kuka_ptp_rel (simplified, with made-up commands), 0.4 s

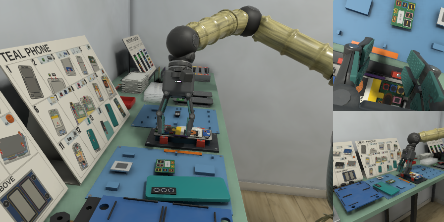R joints 112 12 81 102 -58 -59 -29, 579 268 60, -15 40 -90, 93 36 1, 57. Torso joints 442. Camera 309 859 338, 42 -84 -34, -89 -46 4

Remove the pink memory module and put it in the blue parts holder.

PTP_REL {A1 -3.32, A2 3.80, A3 1.59, A4 -3.05, A5 2.35, A6 -0.73, A7 -6.76}
GRIP(16.2)
